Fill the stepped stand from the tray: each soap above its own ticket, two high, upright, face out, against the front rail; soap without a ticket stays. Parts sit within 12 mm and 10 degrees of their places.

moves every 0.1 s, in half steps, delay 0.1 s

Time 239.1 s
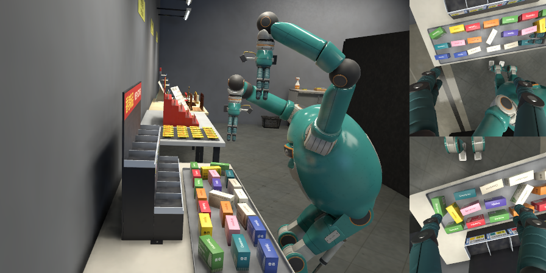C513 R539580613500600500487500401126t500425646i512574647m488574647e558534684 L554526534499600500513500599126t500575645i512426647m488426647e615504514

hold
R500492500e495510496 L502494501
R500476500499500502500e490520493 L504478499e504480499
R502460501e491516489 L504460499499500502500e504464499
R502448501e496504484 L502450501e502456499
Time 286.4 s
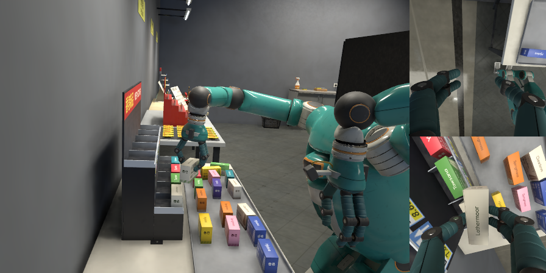C513 R491588515491600501599509487032t500476646i512525647m488525647e533536578 L571580397499600500491500600062t500540645i512461646m488461646e644506386

R454520467499452502500
R477516485498474503500
R493506496
hold
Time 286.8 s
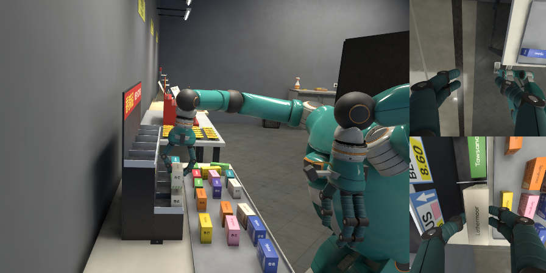C513 R484591510490599498599510509032t500476646i512525647m488525647e532539573 L571580397499600500491500600062t500540645i512461646m488461646e644506386

hold
R500508500503498499500
R498516499504498497500t500507498i500494498m500493498
R501520498i500495498m500494498
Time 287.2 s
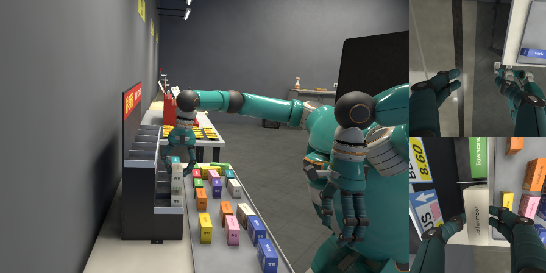C513 R484593510491600500599509510032t500476646i512525647m488525647e532540572 L571580397499600500491500600062t500540645i512461646m488461646e644506386

R503518499t500506498
R503512499i500496499
R502508501
Rm500495499
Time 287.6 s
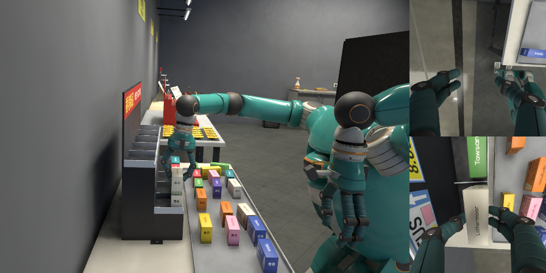C513 R485596510491600500599509510032t500475646i512525646m488525647e532541572 L571580397499600500491500600062t500540645i512461646m488461646e644506386

Rt500505499
hold
hold
Rt500503499i500498499m500497499
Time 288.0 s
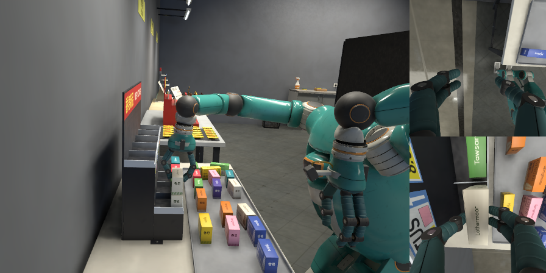C513 R485596510491600500599509510032t500475646i512525646m488525647e532541572 L571580397499600500491500600062t500540645i512461646m488461646e644506386

R500498500t500501500i500501500m500501500
Rt500499500i500502500m500502500
R500494500t500497500i500503500m500503500
R500478500t500496500i500504500m500504500
R502458501t500491500i500508500m500507500
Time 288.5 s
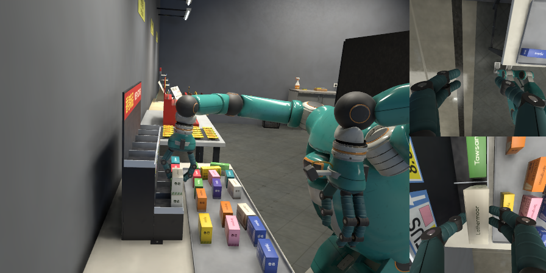C513 R485595510491600500599509510037t500473646i512527646m488527647e532540572 L571580397499600500491500600062t500540645i512461646m488461646e644506386

R504436500t500487500i500512500m500512500
R511424497i500509500m500510500e506452494
R529442493e504460500
R550474489
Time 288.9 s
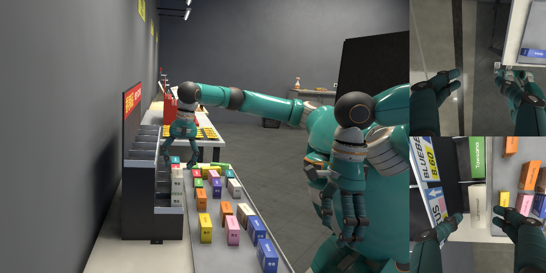C513 R487581510491600500599509510059t500461646i512538646m488537647e533532572 L571580397499600500491500600062t500540645i512461646m488461646e644507387

R570516486
R581546486
R579566490
R573574493
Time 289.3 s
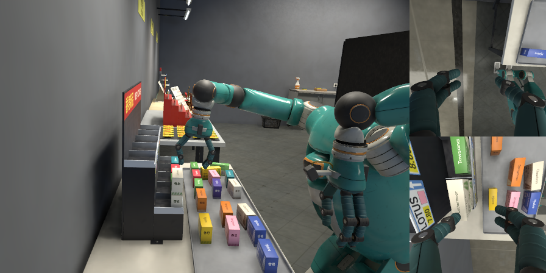C513 R502586507490600500599510510062t500460646i512538646m488539647e533536577 L571580397499600500491500600062t500540645i512461646m488461646e644507387

R565584498499498497500
R552590497e497540510
R527596492e497542494
R502594485
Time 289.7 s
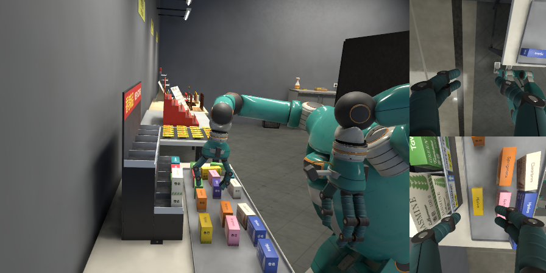C513 R515605506491600500599509511062t500460646i512538646m488539647e532545579 L571580397499600500491500600062t500540645i512461646m488461646e644507387

R481576485
R473556487
R482526492
R494510499
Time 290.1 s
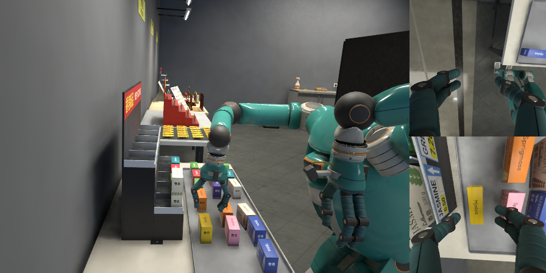C513 R511620503492600500599508511062t500460646i512538646m488539647e532552575 L571580397499600500491500600062t500540645i512461646m488461646e644506386

hold
hold
R497514501t500504500i500496501m500496500
R495532502t500505500i500495501m500495500
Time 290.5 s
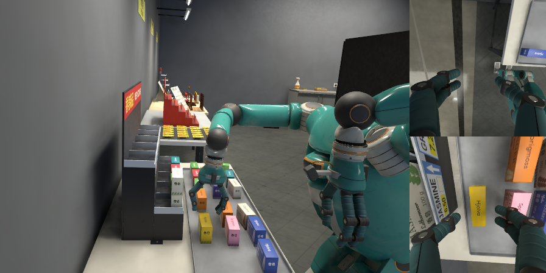C513 R510621503491600499599509511062t500460646i512538646m488539647e532553575 L571580397499600500491500600062t500540645i512461646m488461646e644506386

R496544500498502499500i500495500
R497546501t500505500i500495500m500495500
R499540502t500505500i500494500m500495500
R500530500t500506500m500494500
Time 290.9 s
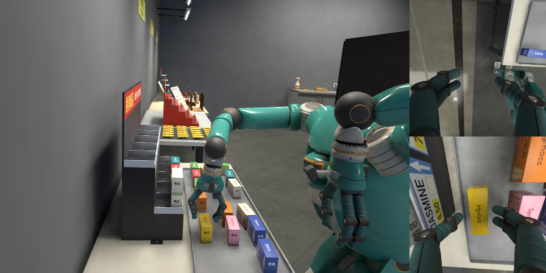C513 R510630503492600499599508510051t500465646i512533647m488534647e532559575 L571580397499600500491500600062t500540645i512461646m488461646e644506386

R500520500t500506500i500494500m500494500
R500512500t500506500i500494500m500494500
R500506500t500506500i500494500m500494500
Rt500506500i500494500m500494500
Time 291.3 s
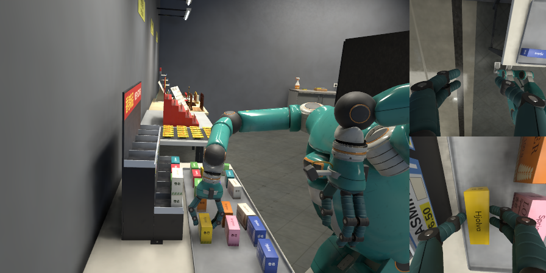C513 R510634503492600499599508510037t500472646i512526647m488527647e532560574 L571580397499600500491500600062t500540645i512461646m488461646e644506386

Rt500506500i500494500m500494500
Rt500503499i500498499m500498499
Rt500506498i500496499m500496499
Rt500510497i500494498m500494498
R500496500t500511497i500492498m500493498
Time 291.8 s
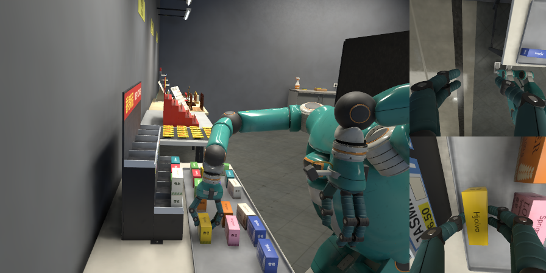C513 R510634503492600499599508510033t500475646i512524647m488525647e532560574 L571580397499600500491500600062t500540645i512461646m488461646e644506386

R500474500t500511497m500492498
R500448504500504500500t500510497i500491498
R499430527500520500500e498454529
R495424554500538500500e502450549
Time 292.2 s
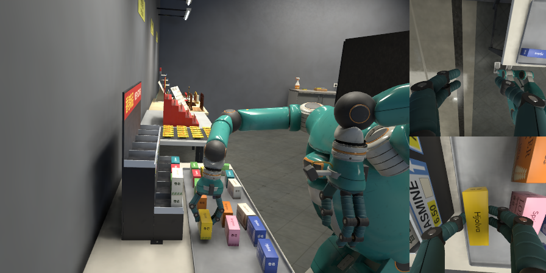C513 R510627504492600499599508507031t500476646i512524647m488524647e532555577 L571580397499600500491500600062t500540645i512461646m488461646e644507386

R492434580501552498500e509458569
R491450598499560497500e517468581
R490464607499566497500e524476587
R489470609499570497500e530478586
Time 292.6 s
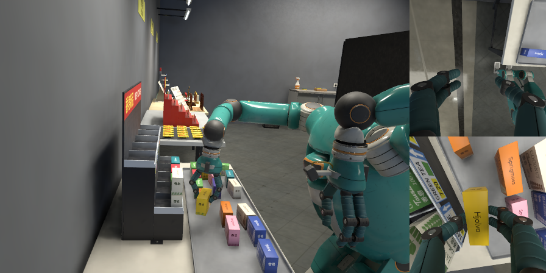C513 R508614523492600502594508467031t500476646i512524647m488524647e536547595 L571580397499600500491500600062t500540645i512461646m488461646e644507387

R491478610500572496500e534482581
R491484610499574497500e540484580
R489484609499576497500e545482576
R490486607497576496500e546486569
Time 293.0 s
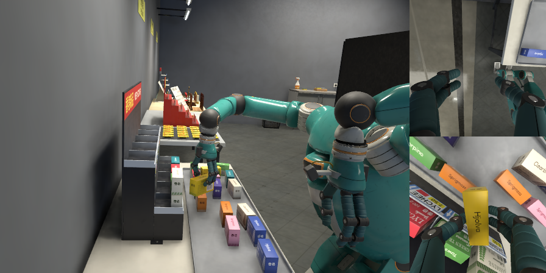C513 R506609547496600504563506422031t500476646i512524647m488524647e544543612 L571580397499600500491500600062t500540645i512461646m488461646e644507387

R489486609497578498500e549484564
R490488607498578499500e548486557
R488486606498578499500e552484555
R490490607498578499500e550482546
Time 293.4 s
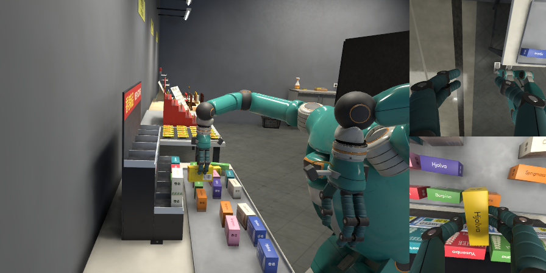C513 R505606570499600503509503400031t500476646i512524647m488524647e556540626 L571580397499600500491500600062t500540645i512461646m488461646e644507387

R489490609498578499500
R489492609497576501500
R489494609499574502500
R488492610499574502500
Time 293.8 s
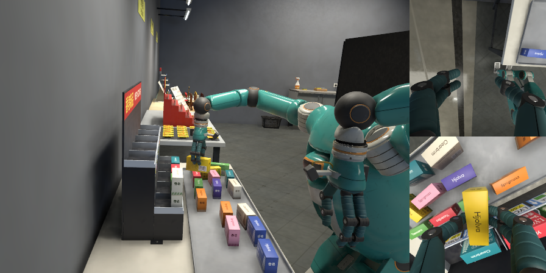C513 R503604594500600501452501412031t500476646i512524647m488524647e566537634 L571580397499600500491500600062t500540645i512461646m488461646e644506386

R484492610499574502500
R476494608499570502500
R457494600499566502500
R437494586499562502500
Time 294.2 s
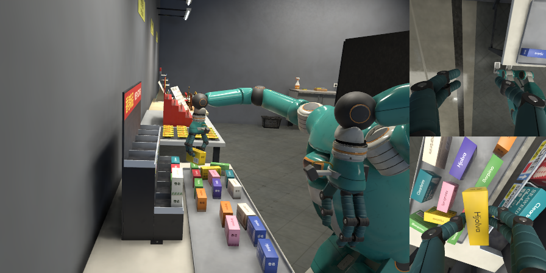C513 R498603618499600500413499450031t500476646i512524647m488524647e570537636 L571580397499600500491500600062t500540645i512461646m488461646e644506386

R416496556501556503500e438516458
R406496525502548501500
R414496502502530501500
R432498489
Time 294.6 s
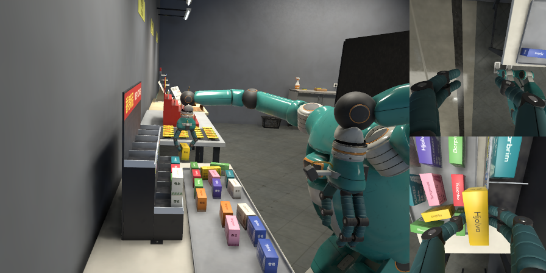C513 R481602629499600499401499488031t500476646i512524647m488524647e554542625 L571580397499600500491500600062t500540645i512461646m488461646e644507387

R460498489
R485498494
hold
hold
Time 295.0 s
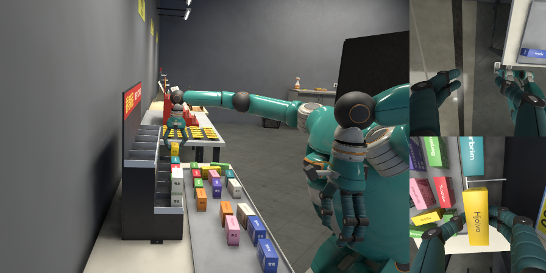C513 R474602628498600500401498490031t500476646i512524647m488524647e549543619 L571580397499600500491500600062t500540645i512461646m488461646e644507387

R503514495499502502500
R507530492499504502500t500508498i500492498m500493498
R506534497t500507498i500493498
R504532500m500494498
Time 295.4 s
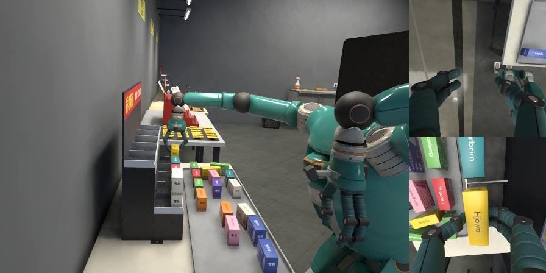C513 R475606627497600500400497492031t500476646i512524647m488524647e551545621 L571580397499600500491500600062t500540645i512461646m488461646e644507387

R503524499
R503516499t500506498i500494498m500495499
hold
hold
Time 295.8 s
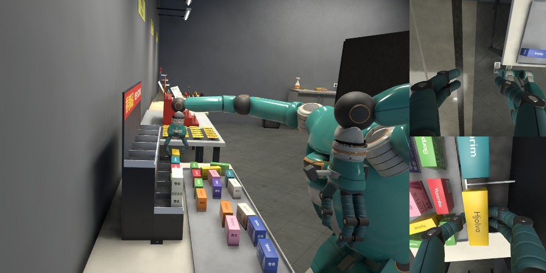C513 R475611627497600500400497492032t500475646i512524647m488524647e551547621 L571580397499600500491500600062t500540645i512461646m488461646e644507387

hold
Rt500503499i500497499m500498499
R500498500t500500501i500500501m500500499
Rt500499500i500502500m500502500
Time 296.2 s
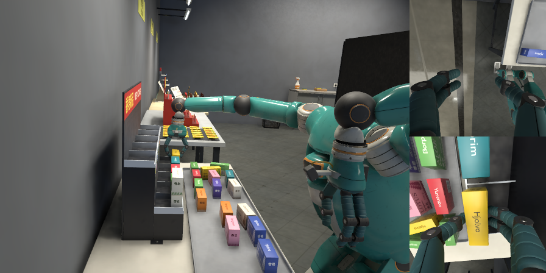C513 R475610627497600500400497492033t500474646i512524647m488525647e551547621 L571580397499600500491500600062t500540645i512461646m488461646e644507387

R500494500t500497500i500503500m500503500
R500480500t500496499i500504499m500504500
R500464500t500492499i500508499m500507500
R503442499t500488500i500513500m500512500
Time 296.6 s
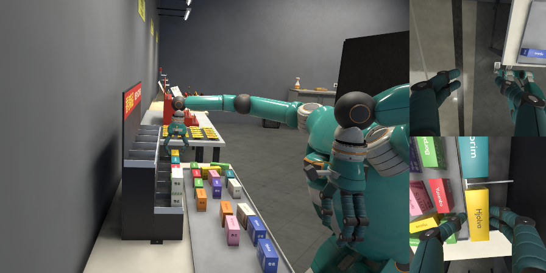C513 R475606627497600500400497492042t500470646i512528647m488529647e551545621 L571580397499600500491500600062t500540645i512461646m488461646e644507387

R506430501t500490500i500511500e508462502
R518442501499500502500i500507500
R535470499
R557504500500500504500
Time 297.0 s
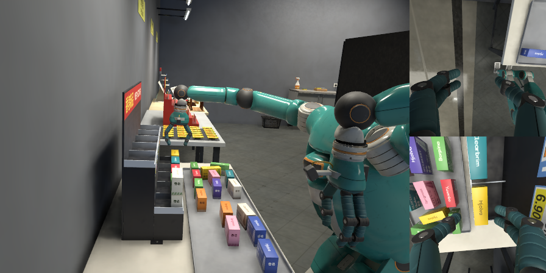C513 R479595627496600499400496492061t500460646i512539647m488539647e556538626 L571580397499600500491500600062t500540645i512461646m488461646e644506386

R573530500498500508500
R578552496498500508500
R569566491499498506500
R546576487498498503500
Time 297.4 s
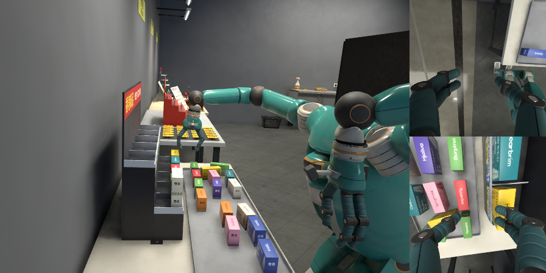C513 R495605626490600499401490491062t500460646i512539647m488539647e573537638 L571580397499600500491500600062t500540645i512461646m488461646e644506386

R528578486
R522568489
R519550495
R513526498
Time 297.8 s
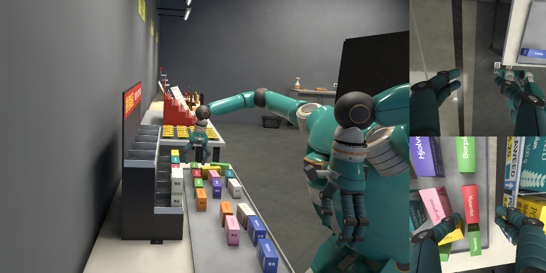C513 R500619624490599499401490491062t500460646i512539647m488539647e575539640 L571580397499600500491500600062t500540645i512461646m488461646e644506386

hold
hold
hold
R503516499t500505500i500495500m500495500
R505532498
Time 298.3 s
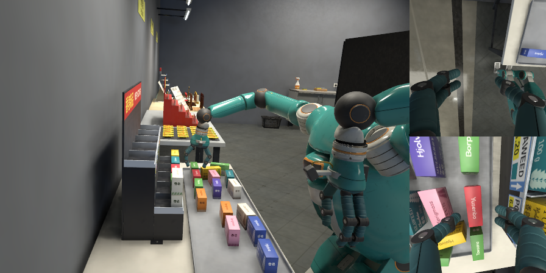C513 R500621624490599499401490491062t500460646i512539647m488539647e576540640 L571580397499600500491500600062t500540645i512461646m488461646e644506386

R507544499500498500500t500505500i500495500m500495500
R504546500t500505500i500495500m500495500e492508498
R502540501t500505500i500495500m500495500
R500528500t500505500i500495500m500495500
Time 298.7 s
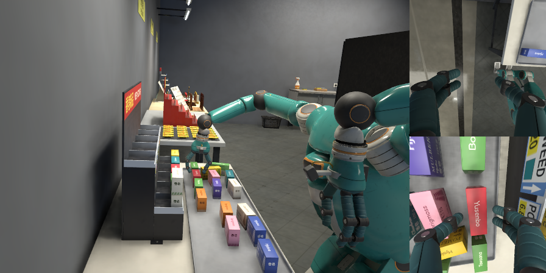C513 R502630624490599499401490490050t500466646i512533647m488533647e574542640 L571580397499600500491500600062t500540645i512461646m488461646e644507387

R500520500t500505500i500495500m500495500
R500512500t500506500i500495500m500495500
R500506500t500506500i500494500m500495500
Rt500506500i500494500m500495500
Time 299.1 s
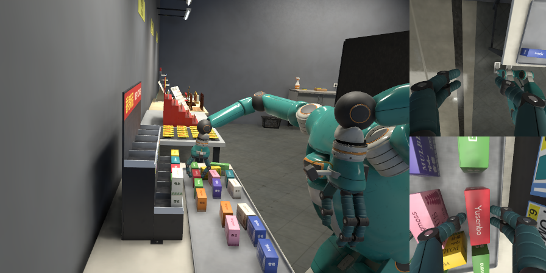C513 R502634624490599499401490490038t500472646i512528647m488528647e573544639 L571580397499600500491500600062t500540645i512461646m488461646e644507387

Rt500506500i500494500m500495500
Rt500502500i500499500m500499500
Rt500505498i500497499m500497499
Rt500508497i500494498m500494498
R500496500t500510497i500492498m500492498
R500476500t500509497
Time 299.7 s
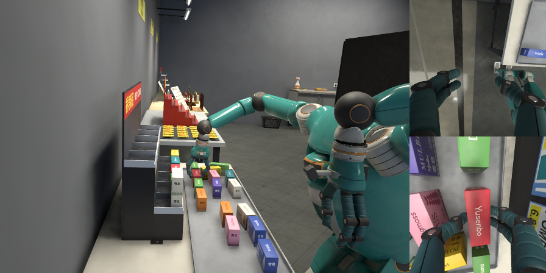C513 R502634624490599499401490490032t500476646i512525647m488525647e573544639 L571580397499600500491500600062t500540645i512461646m488461646e644507387

R500450500t500509497i500492498
R499426497
R496410491
R492402482
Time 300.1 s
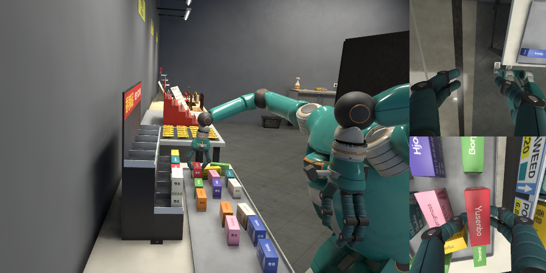C513 R501619623489599499401489490031t500476645i512525647m488525647e577538640 L571580397499600500491500600062t500540645i512461646m488461646e644507387

R489404471
R483412456
R480422443
R474436428502500501500e464492478
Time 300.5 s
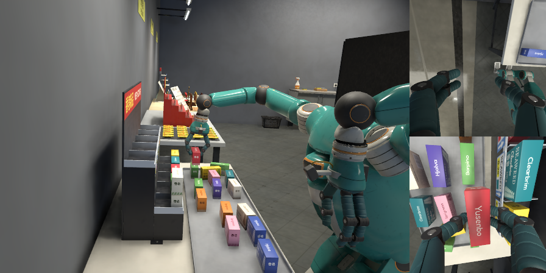C513 R498600614490599498401489490031t500476645i512525647m488525647e574535639 L571580397499600500491500600062t500540645i512461646m488461646e644507387

R470450419e451490468
R467460412
R466468410
R467476408
